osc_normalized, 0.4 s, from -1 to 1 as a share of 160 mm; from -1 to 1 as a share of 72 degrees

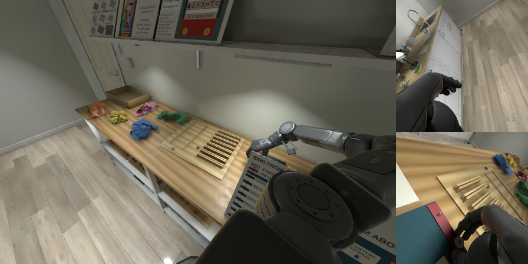R 180 -603 64, 0 -1 -100, 82 58 -1, 22, tips 13 29 124, 24 65 125, 5 66 125, -10 42 57, -22 41 51. L 274 380 344, 0 0 -100, -87 -50 0, 96, tips 15 12 123, 21 -106 124, 4 -106 125, -13 -107 122, -28 -104 102. Base. Head -43 39. Camera 50 -60 622, 57 -53 -62, -68 -73 0

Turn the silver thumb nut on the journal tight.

[0.004, -0.005, -0.002, 0.003, -0.001, 0.518, 0.46, 0.000, -0.001, 0.006, 0.002, -0.005, 0.006, 0.007, -0.007, 0.000, 0.001, -0.015, 0.046, 0.005, -0.007, 0.041, 0.003, -0.002, 0.000, 0.000, 0.000, 0.000, -1.00, 0.000, 0.000, 0.000, 0.000, 0.000, 0.000, 0.000, 0.000, 0.000, 0.000, 0.000, 0.000, 0.000, 0.000, 0.000, 0.000, 0.000, 0.000, 0.000, 0.000]
